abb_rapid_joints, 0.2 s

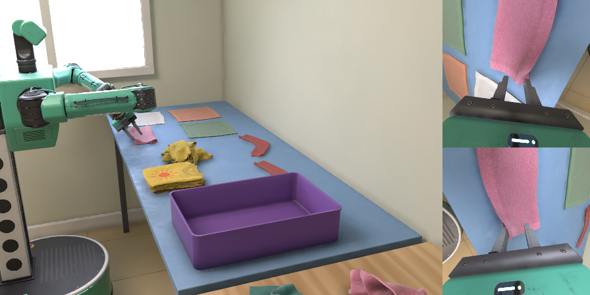R joints 92 6 -103 115 56 -89 23, 484 72 41, 53 -1 -85, 85 -1 53, 35. L joints 81 68 -94 138 47 -75 -13, 485 277 41, 52 1 -85, -85 0 -52, 35. Torso joints 532. Base. Camera 187 -2062 740, 30 89 -34, 94 -33 -2
T_ROB_R: MoveAbsJ [92.0,6.4,-103.4,115.3,56.0,-89.3,23.3], vmax, fine, tool0;
T_ROB_R: g_MoveTo 35.2;
T_ROB_L: MoveAbsJ [80.6,68.4,-94.3,138.4,47.0,-75.3,-13.2], vmax, fine, tool0;
T_ROB_L: g_MoveTo 35.4;
Set_torso [532.2];
Set_base [0.0,0.0,0.0];

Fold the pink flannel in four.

T_ROB_R: MoveAbsJ [92.4,7.0,-101.4,114.8,61.8,-88.3,21.3], vmax, fine, tool0;
T_ROB_L: MoveAbsJ [82.4,68.2,-93.3,137.9,54.3,-77.1,-15.4], vmax, fine, tool0;
Set_torso [533.9];
Set_base [0.2,0.2,0.0];
